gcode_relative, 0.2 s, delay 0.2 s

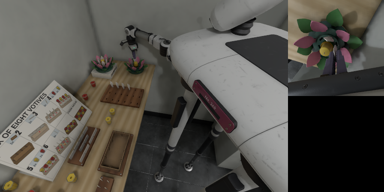R 896 172 106, -10 -8 -99, 99 4 -11, 6. Base. Camera -153 407 768, 65 -20 -74, -30 -95 0

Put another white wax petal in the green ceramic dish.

G91 G1 X-0.2 Y-0.8 Z-0.4 A0.0 B0.0 C0.0 S0.0
